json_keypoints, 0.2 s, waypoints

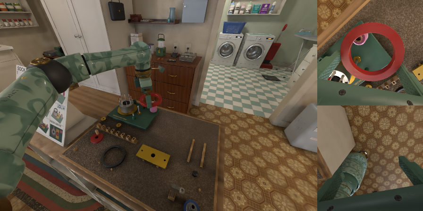R 402 -363 232, -1 0 -100, 0 -100 0, 110. L 620 287 141, 3 -5 -100, -80 -61 1, 109. Base. Camera 197 36 469, 73 33 -60, 41 -91 0
{"right": {"points": [403.0, -363.2, 352.4, 402.1, -297.9, 232.6, 401.8, -427.9, 232.3]}, "left": {"points": [616.8, 293.0, 260.8, 569.1, 247.5, 141.6, 671.8, 325.8, 140.5]}, "base": [0.0, 0.0, 0.000]}

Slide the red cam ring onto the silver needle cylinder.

{"right": {"points": [402.8, -363.1, 352.5, 401.9, -298.0, 232.6, 401.6, -428.0, 232.4]}, "left": {"points": [612.0, 345.5, 263.1, 566.8, 304.1, 143.8, 665.4, 372.5, 143.0]}, "base": [0.1, -0.1, 0.000]}
